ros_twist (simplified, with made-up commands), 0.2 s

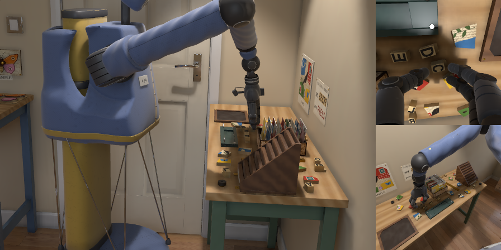R 610 108 860, 11 10 -99, -11 99 8, 38, tips 0 -31 176, 15 30 178, -15 29 178. Base. Camera 824 -1874 1414, -24 93 -28, 97 26 3

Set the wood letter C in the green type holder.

twist: {linear: {x: -0.001, y: -0.001, z: -0.027}, angular: {x: 0.00, y: 0.00, z: 0.00}}
gripper: {position: 0.039}
thumb: {thumb_x: 0.000, thumb_y: 0.000, thumb_z: 0.000}
index: {index_x: 0.000, index_y: 0.000, index_z: 0.000}
middle: {middle_x: 0.000, middle_y: 0.000, middle_z: 0.000}
cmd_vel: {linear: {x: 0.000, y: 0.000}, angular: {z: 0.00}}
